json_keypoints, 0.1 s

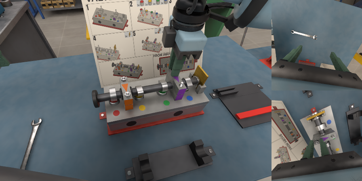R 503 -59 985, 0 0 -100, -98 -20 0, 21. L 362 336 1038, -1 1 -100, 94 35 -1, 96. Base. Head 8 51. Camera 212 10 1232, 62 8 -78, 13 -99 0
{"right": {"points": [502.7, -59.3, 1104.6, 523.2, -55.3, 984.7, 482.9, -63.4, 984.5]}, "left": {"points": [362.8, 334.9, 1158.0, 415.7, 356.0, 1037.6, 307.4, 315.8, 1038.4]}, "base": [0.0, 0.0, 0.000], "head": [0.134, 0.893]}

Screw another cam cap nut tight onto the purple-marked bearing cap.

{"right": {"points": [502.8, -59.5, 1104.6, 518.6, -46.0, 984.7, 487.5, -72.8, 984.5]}, "left": {"points": [363.0, 335.0, 1157.7, 415.9, 356.1, 1037.3, 307.6, 315.9, 1038.1]}, "base": [0.0, -0.1, 0.000]}
